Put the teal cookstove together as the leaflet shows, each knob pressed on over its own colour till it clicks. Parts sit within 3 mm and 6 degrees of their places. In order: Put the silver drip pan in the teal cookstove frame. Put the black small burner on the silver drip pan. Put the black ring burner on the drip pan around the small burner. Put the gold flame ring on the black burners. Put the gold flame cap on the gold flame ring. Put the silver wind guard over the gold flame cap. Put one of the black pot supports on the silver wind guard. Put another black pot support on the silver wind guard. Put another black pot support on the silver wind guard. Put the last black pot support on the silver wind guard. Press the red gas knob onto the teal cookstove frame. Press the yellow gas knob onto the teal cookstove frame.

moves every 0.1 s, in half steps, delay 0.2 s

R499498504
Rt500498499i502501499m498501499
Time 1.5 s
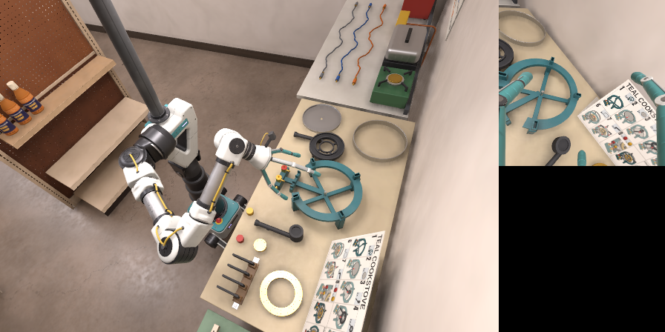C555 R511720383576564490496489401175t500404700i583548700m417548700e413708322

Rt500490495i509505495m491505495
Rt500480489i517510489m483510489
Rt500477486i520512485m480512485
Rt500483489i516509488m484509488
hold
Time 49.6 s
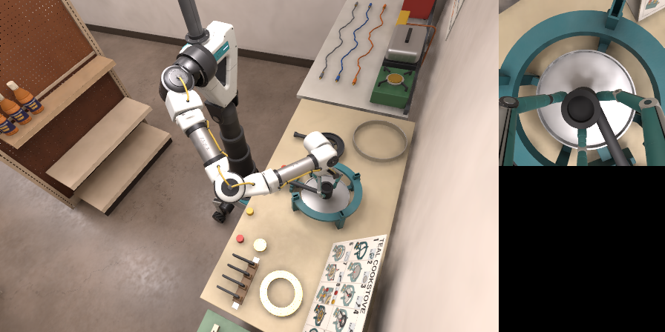C555 R542784403517598491402516489053t500467698i528516699m471518699e452702367

Rt500507499i491494498m510493498
Rt500499500i501500500m500501500
R498498502500500500500i501501500m499501500
Rt500499500i501501500m499501500
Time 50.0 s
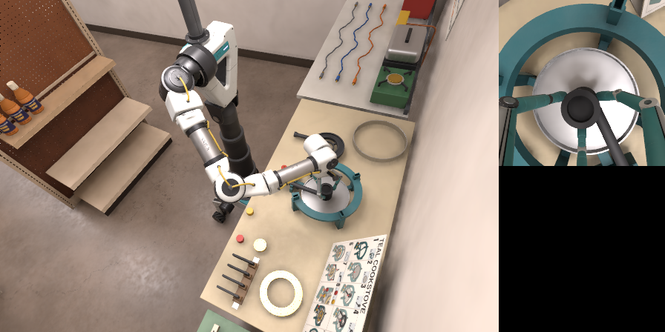C555 R542788404517598491402516489055t500466698i529517699m470518699e452703367

Rt500498500i501501500m498501500
Rt500494500i506503500m495502500
Rt500491501i508504500m493503500
Rt500494501
R498498502
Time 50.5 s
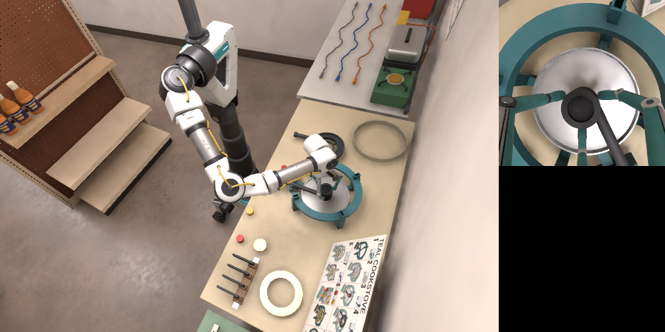C555 R542788404517598491402516489066t500461698i533520699m466520700e452703367

R498496502
R498486502
R498468502t500499500
R499438506500498500500
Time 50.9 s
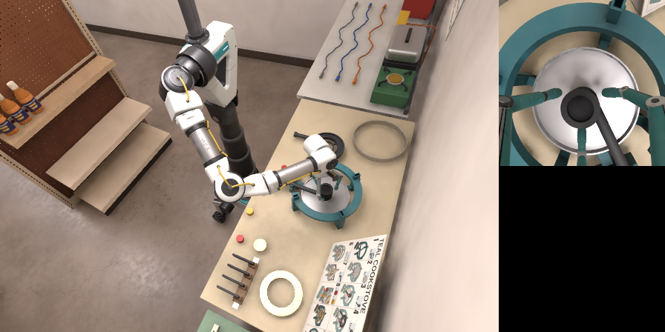C555 R542788404517598491402516489075t500456699i538522699m462522700e452703367

R501412512500496500500t500497500i503501500m498501500
R504394528500486498500t500492500i507504500m493504500
R507390548500476498500t500487500i512507500m488507500
R509414570498466498500t500484500i514509500m486508500
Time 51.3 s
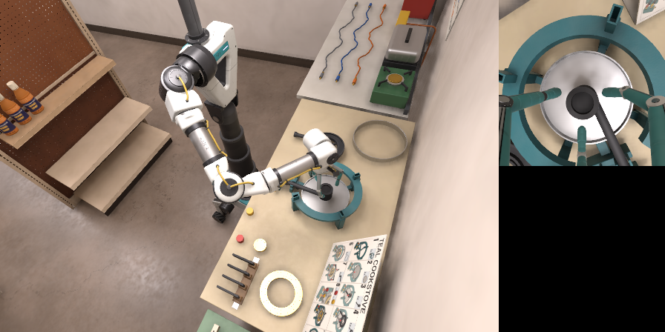C555 R542776405518598492402517487082t500452699i541523699m459524700e453699365

R511444584497458497500t500483500i515509500m485509500
R512472590495454497500t500483500i515509500m485509500
R512484592495452495500t500484500i515508500m485509500
R512490592495452495500t500484500i515508500m485508500
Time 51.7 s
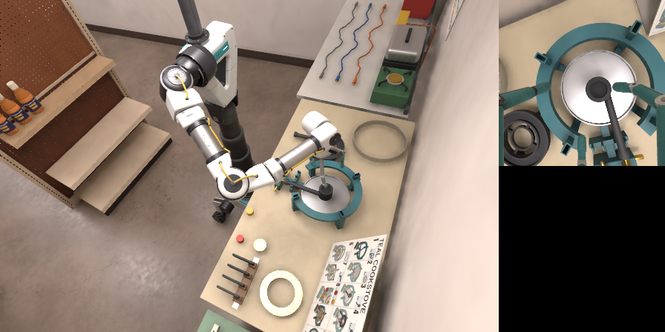C555 R544765417521598494408518466126t500430700i560535700m440535700e459695366

R511492594495454495500t500484500i515508500m485508500
R511494594495454495500t500483499i514509499m486508499
R513494593495454497500t500485497i513508497m487507497
R515494593494452499500
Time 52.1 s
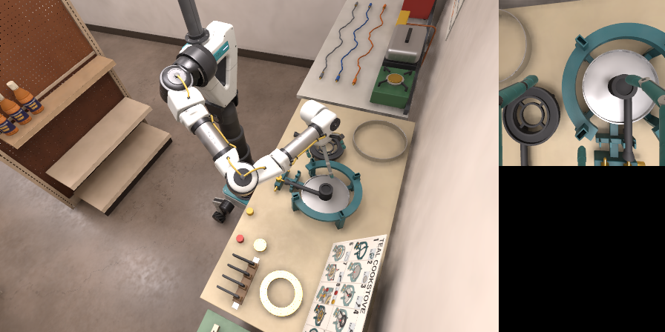C555 R546763432525597497421519442172t500408699i580546699m420546700e466695371

R515496593493454504500
R514498591492454508500m499501499
R514502589493456514500
R517502584492458520500
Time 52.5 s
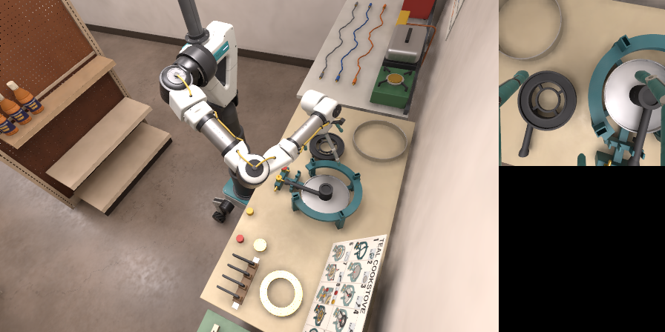C555 R549763447524597500439515423175t500399697i588551697m412550697e476694378

R516506582493460522500
R516514578494460526500
R515524577496462526500
R514546564497468521500
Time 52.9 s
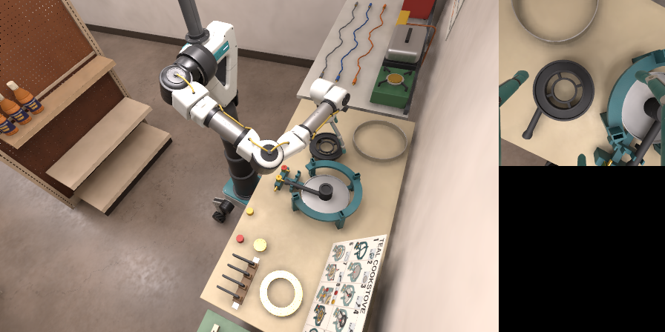C555 R551764460512599501458506410175t500399697i588551697m412551697e487692391

R511566551498476517500
R505584532498484511500
R502590516
R497578507
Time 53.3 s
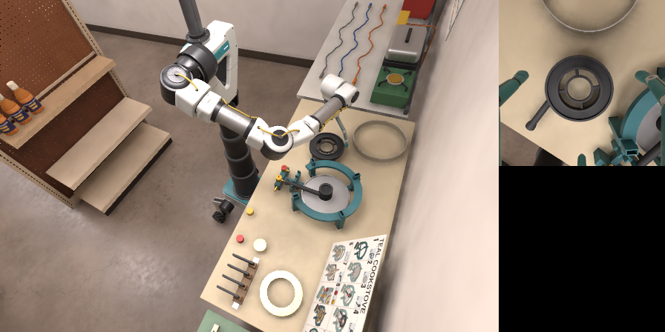C555 R553774469500600500472500404175t500399697i588551697m412551697e493694403

R498558502
R498532502
hold
hold
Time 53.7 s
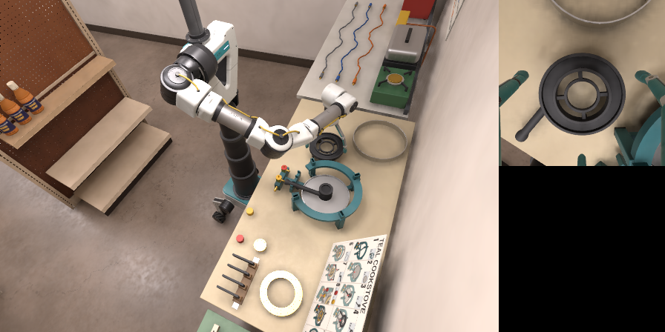C555 R553785469499600500474500404175t500399697i588551697m412551697e492698406

R498500502
hold
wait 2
R500508502
R500520502500498498500
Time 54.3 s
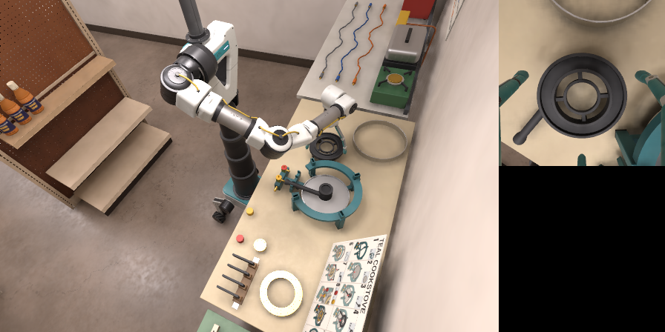C555 R553786470499600500474500404175t500399697i588551697m412551697e492698406

R500538502
R500550502500496498500
R500548502
R501538504t500503502i497498502m502499502
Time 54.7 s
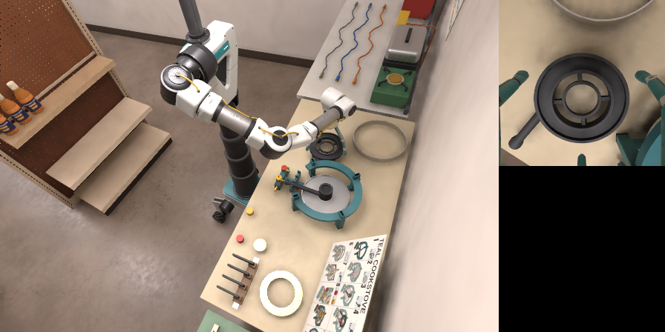C555 R553791469500600500475500403175t500399697i588551697m412551697e491700407

R499524504t500508503i492495503m507496503
R498512502t500512502i489494502m511494502
R498504500500502500500t500511501i491495501m511494501
R500500500t500511500i491495500m510495500
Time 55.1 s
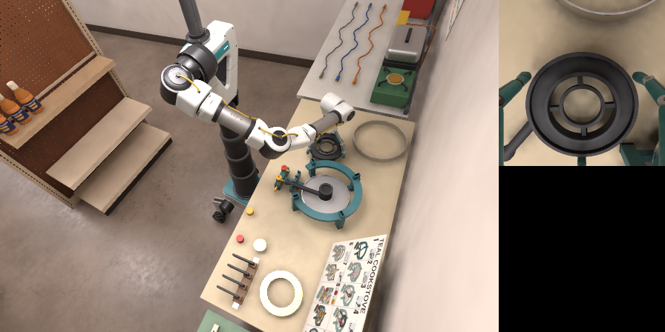C555 R553796470500600500475500403173t500407699i580546699m419546699e491702409

Rt500507502i492495503m508496503
R500498500500502500500t500520505i474486506m524485506
Rt500533506i457476506m542475506
Rt500538505i451473504m548471504
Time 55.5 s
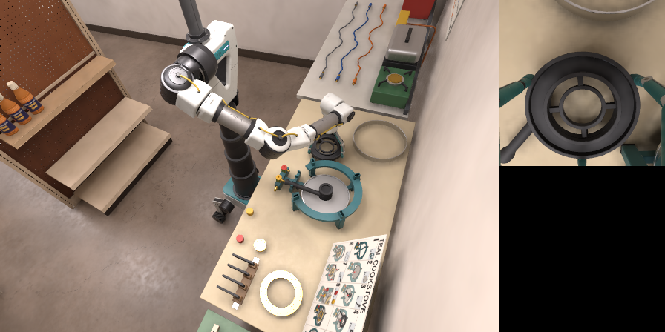C555 R553796470500600500475500403165t500411699i577544699m423545699e491703409

R500498500500502500500
hold
R498498500500504500500i452472504
R498496500
R498486500
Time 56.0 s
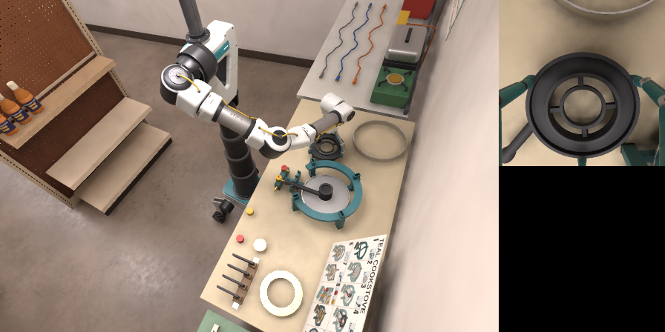C555 R553796470500600500474500403163t500413699i576545700m424545700e491702409

R498468500
R498436502e504482481
R499398504
R498362502
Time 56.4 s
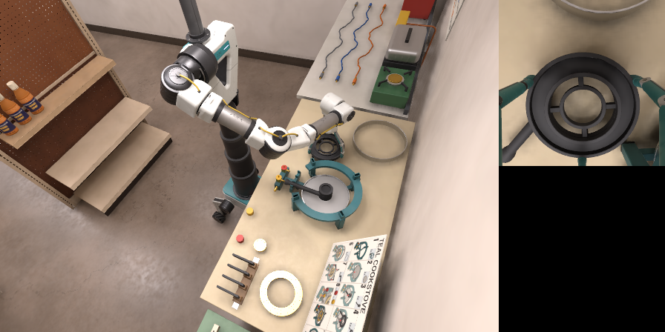C555 R553795469500600499473499404163t500413699i576545700m424545700e491702408

R496350493
R493354469
R488374439t500535505i452473504m547472504
R483406407502502502500
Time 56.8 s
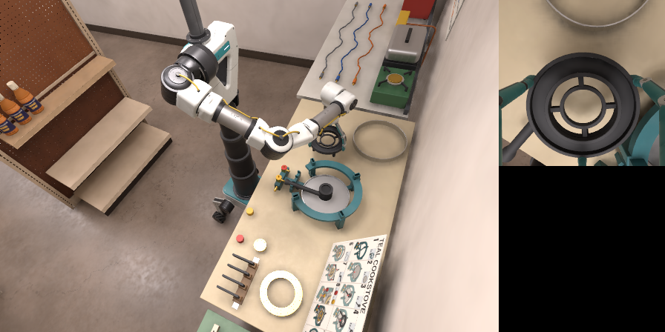C555 R553775469501600499473500404163t500413699i576545700m424545700e493693401

R478438384
R475466368500504502500e442490408
R476480364e435494410
R475488362500504502500e432494417
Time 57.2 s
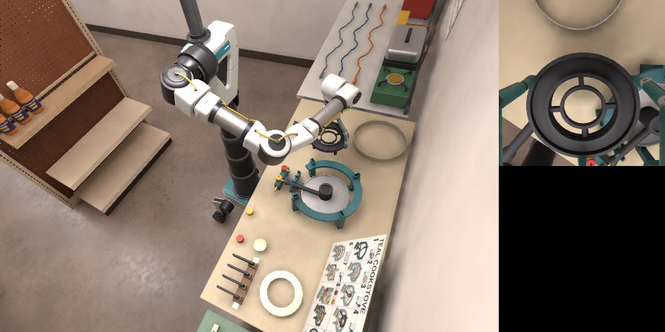C555 R551762453502600500472500404163t500414700i576545699m424545699e486687387

R476490364e431488419
R476492364e430486426
R476494366500502502500e431486431
R478502376e436490443
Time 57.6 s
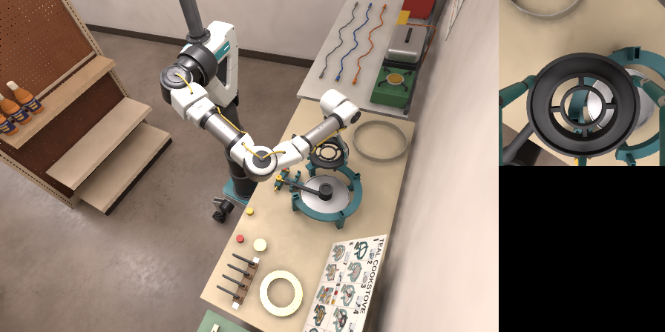C555 R546761430502600500470500404163t500414700i576546699m424545699e474687373

R481514387501504504500e445494455
R485530415e457504471
R489546441e470514486
R493558469e481524498
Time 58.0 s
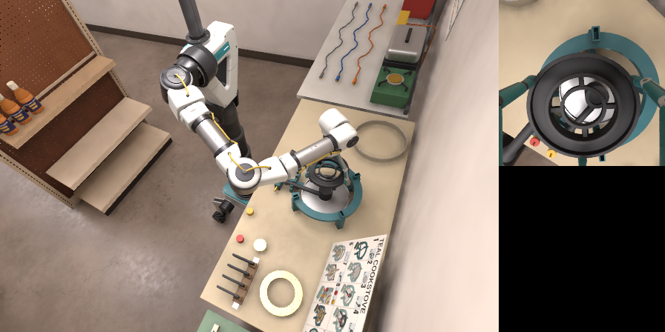C555 R543764409501600500469500405163t500414700i576546699m424545699e464686365

R497564488e492528508
R498556498e496526511
R499542504e500520510
R497522505e499510504
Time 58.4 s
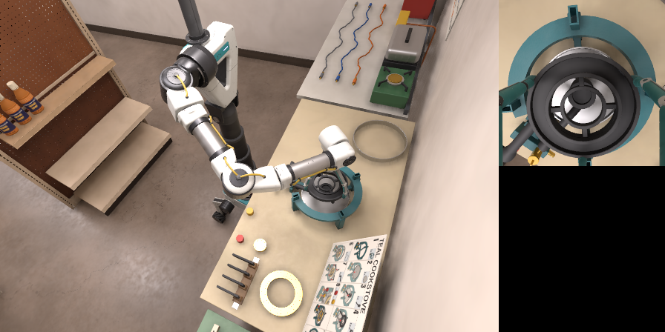C555 R542775403500600500469500405163t500414700i576546699m424545699e462690365

Rt500534504i452473504m548472504e500504502
hold
hold
hold
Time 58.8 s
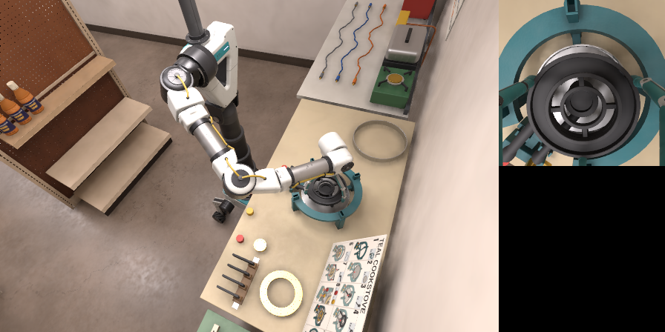C555 R542780403500600500469500405163t500414700i576546699m424546699e462692366

hold
hold
R499488504
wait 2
R499490506498500502500
R502492510495498505500
R503494514492498508500
R505496515490496508500t500533504i451474504m549472504
R505498515490496508500
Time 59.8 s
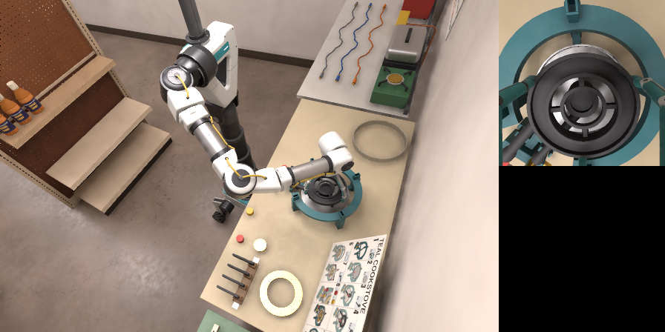C555 R542781404499600498469498405163t500414700i576546699m424546699e464692368

R503500512491496506500
R499500506
R496498501498500502500
R495496495
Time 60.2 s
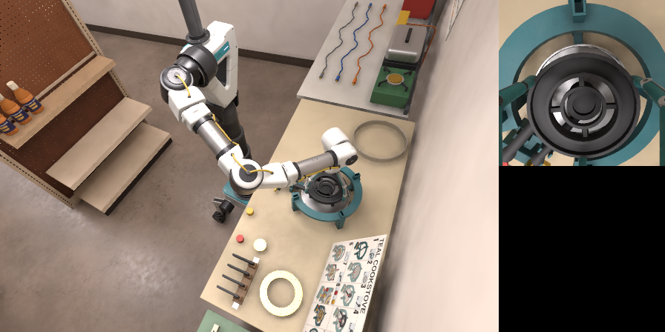C555 R542782405496600492471491405163t500414700i576546699m424546699e468692371

R492494492
R494494493504500499500
R495494497508500498500
R496496499512500497500m550474504
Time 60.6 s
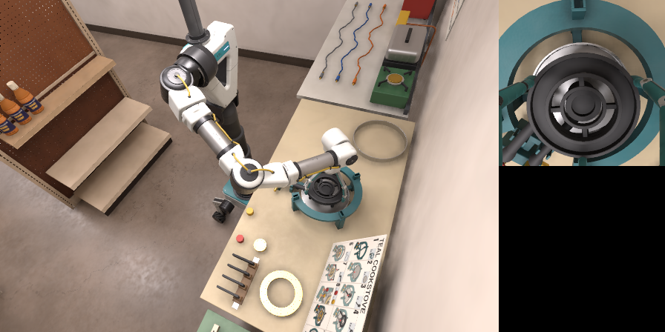C555 R542783404495600492471491405163t500414700i576546699m424545700e467692370

R496496501513500495500
R497498503511500495500
R499498504509498496500
hold
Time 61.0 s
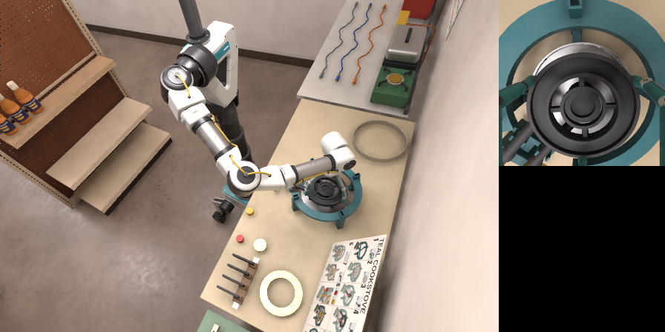C555 R542784404498600497470497405163t500414700i576546699m424546699e464693368

hold
R499490504
R499490504502500502500
hold
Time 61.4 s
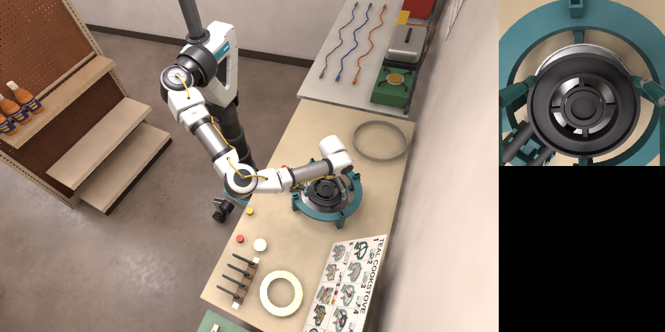C555 R542785404500600500471500404163t500415700i576546699m424546699e463694368

hold
hold
R499492504
R499496504
R498498502
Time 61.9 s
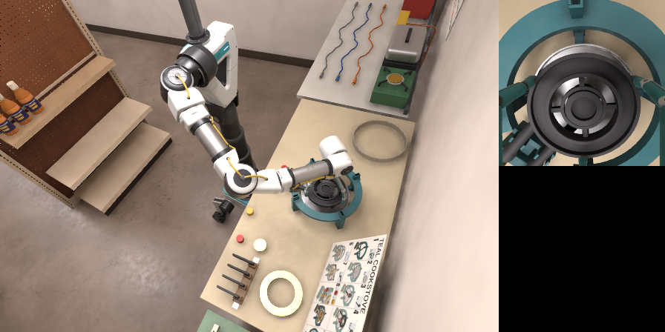C555 R542786404500600501471501404163t500415700i576546699m424546699e463694368

R498506502500500500500t500524504i462480505m537480505
R498504502t500508502i488493503m512493503
Rt500499500i501500500m499500500
Rt500499500i501500500m499500500
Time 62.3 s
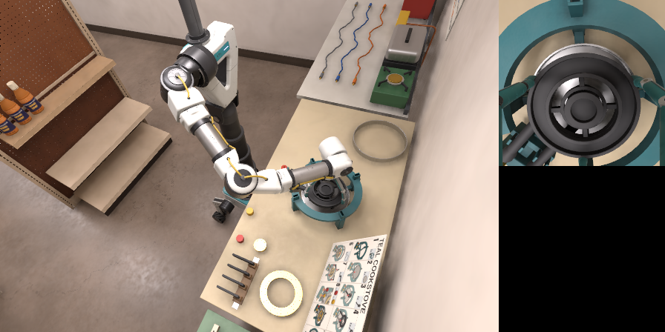C555 R542788404500600500471500404164t500414700i576547699m423547699e463695368

Rt500499500i501500500m499500500
Rt500498501i501500501m499501501
Rt500493500i504502501m496502501
Rt500491499i507503499m494502499
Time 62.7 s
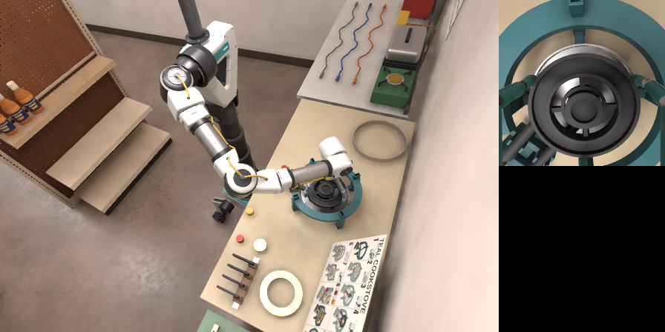C555 R542787404500600501471501404170t500411700i579548699m421548699e463695368

Ri504501499m497500499
Ri501499500
R498496502
R498484502
R498466502
